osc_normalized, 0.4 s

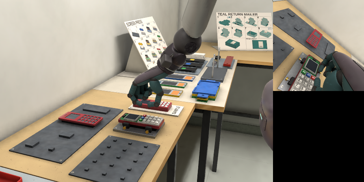R 471 -85 59, 0 0 -100, 100 -1 0, 7, tips 18 31 106, 18 63 108, 7 44 74, -10 40 66, -21 38 59. Base. Camera 195 695 385, 35 -88 -31, -93 -37 1

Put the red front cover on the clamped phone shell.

[0.068, 0.008, 0.001, 0.007, -0.010, 0.771, 0.84, 0.000, 0.000, 0.000, 0.000, 0.000, 0.000, 0.000, 0.000, 0.000, 0.000, 0.000, 0.000, 0.000, 0.000, 0.000, 0.000, 0.000, 0.000]
